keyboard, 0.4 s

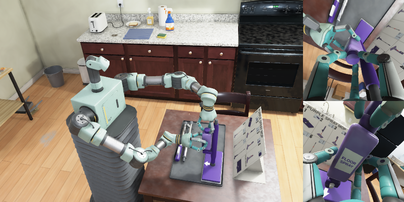R 233 1168 1126, 97 -2 -24, -24 -1 -97, 44, tips 0 -50 144, 10 19 140, -4 18 138. L 238 1075 1146, 0 100 0, 69 0 73, 35, tips 0 22 144, 20 -16 146, -27 -9 147. Base. Camera 2166, -5 59 80, 100 8 0

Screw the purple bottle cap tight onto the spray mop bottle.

R> z55 thumb 0 -12 2 index 35 10 6 middle -40 11 8 L> a20 r20 w21 e3 z14 thumb 0 8 2 index 6 0 1 middle -3 -6 0
